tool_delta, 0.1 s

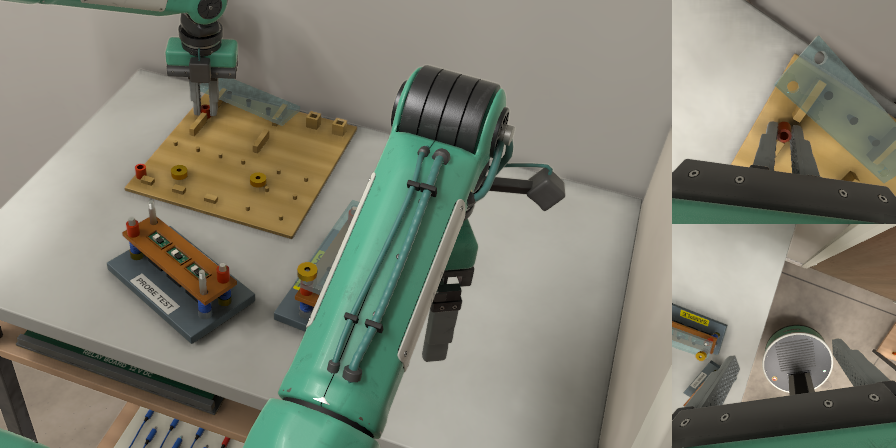R 108 617 565, 0 100 0, 15 0 -99, 110. L -180 890 1239, 0 100 0, 100 0 0, 16. Base. Camera 917, 3 68 73, 100 -5 0

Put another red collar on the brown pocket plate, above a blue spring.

R500500500 L500500490500500500495 B500500500
